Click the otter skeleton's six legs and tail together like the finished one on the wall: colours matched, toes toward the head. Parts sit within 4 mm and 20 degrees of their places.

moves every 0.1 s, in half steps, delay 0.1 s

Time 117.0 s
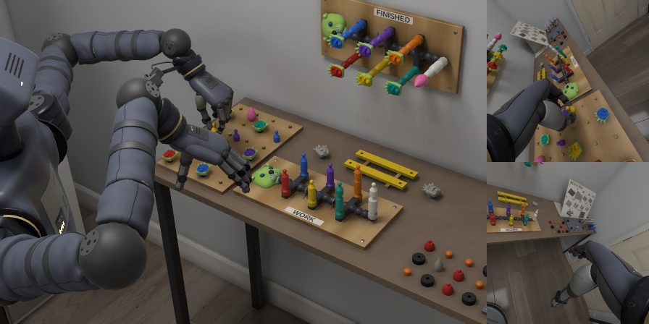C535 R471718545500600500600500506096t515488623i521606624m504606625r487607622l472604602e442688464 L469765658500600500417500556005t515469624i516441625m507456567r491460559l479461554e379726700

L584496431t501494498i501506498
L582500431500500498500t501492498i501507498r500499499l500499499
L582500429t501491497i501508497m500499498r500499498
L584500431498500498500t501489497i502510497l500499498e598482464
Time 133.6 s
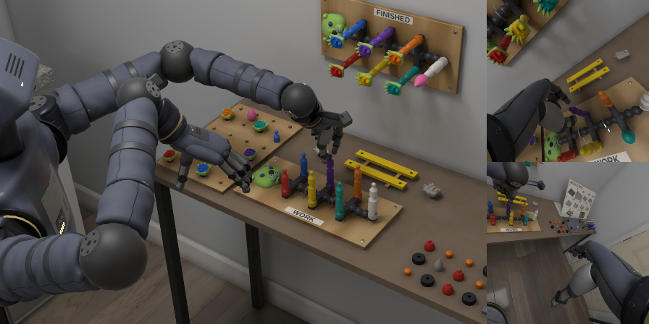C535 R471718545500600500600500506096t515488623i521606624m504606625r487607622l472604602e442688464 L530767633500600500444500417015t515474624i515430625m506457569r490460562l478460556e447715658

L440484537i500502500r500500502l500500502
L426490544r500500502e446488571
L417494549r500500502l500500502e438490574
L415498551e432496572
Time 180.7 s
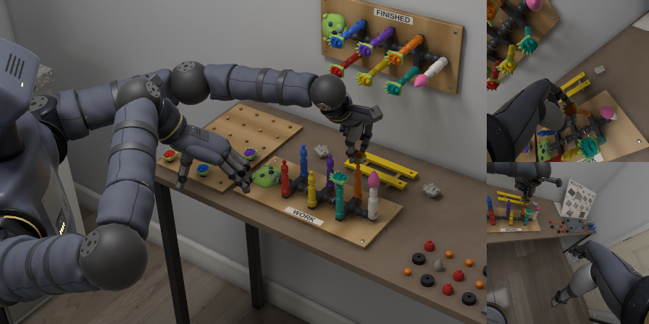C535 R471718545500600500600500506096t515488623i521606624m504606625r487607622l472604602e442688464 L546760621497600496439495421013t515472624i516434625m507455563r490457556l478459551e456717634

hold
L500506500500498498500t502482495i502517495
L500512500500496496500
L500516502500496498500
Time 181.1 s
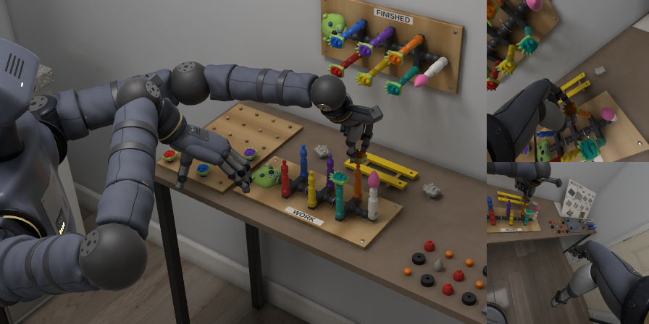C535 R471718545500600500600500506096t515488623i521606624m504606625r487607622l472604602e442688464 L546761621498600496439496421013t515472624i515434625m507455563r490457556l478459551e456718634

L500516502
L500516500
L500514500
L500518502
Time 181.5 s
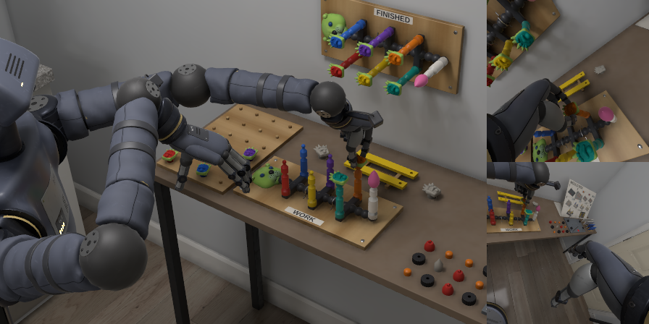C535 R471718545500600500600500506096t515488623i521606624m504606625r487607622l472604602e442688464 L546764621499600496440497420013t515472624i515434625m507455563r490457556l478459551e456720634

L500522502498500502500
hold
hold
L502512500
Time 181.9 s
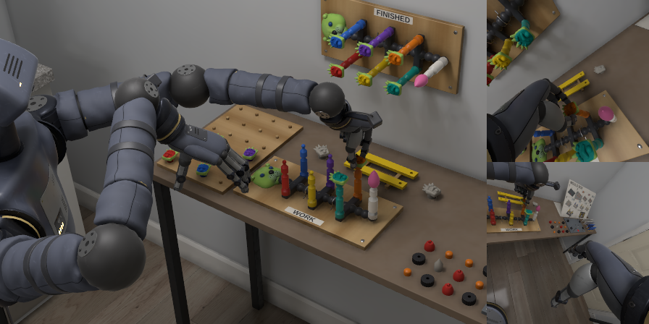C535 R470718545500600500600500506096t515488623i521606624m504606625r487607622l472604602e442688464 L546764621500600496440496420013t515472624i515434625m507455563r490457556l478459551e456720634

L500506500t502486496i502513496
L500504500t501495499i501505499
L500504500500500500500t500501500i500499500
L500502500t500502500i500498500
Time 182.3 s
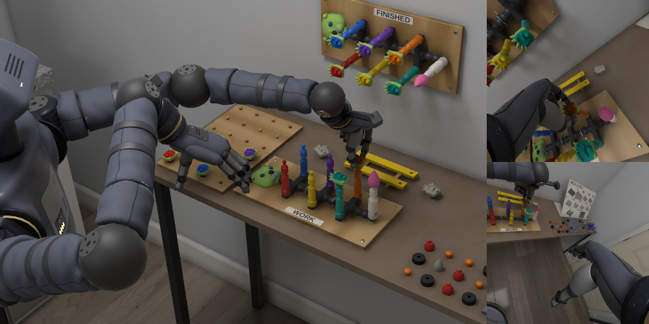C535 R471718545500600500600500506096t515488623i521606624m504606625r487607622l472604602e442688464 L546764621499600495440496420014t515473625i515433625m507455563r490457556l478459551e456720634

Lt500503500i500497500
L500500500t500504500i500496500
L500496500t500509500i500492500m500501505r500500503l500501501
L500486500t500507500m500502507r500501504l501502505
